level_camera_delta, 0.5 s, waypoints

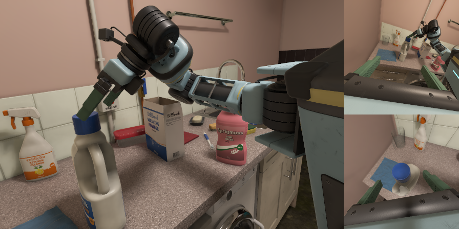R -175 96 433, -70 71 7, 10 1 99, 110. L 47 68 -46, -56 19 81, 81 -7 58, 110. Camera 400, -2 28 96, 100 6 0

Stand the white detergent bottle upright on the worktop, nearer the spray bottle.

R462537505500500500500 L500500500
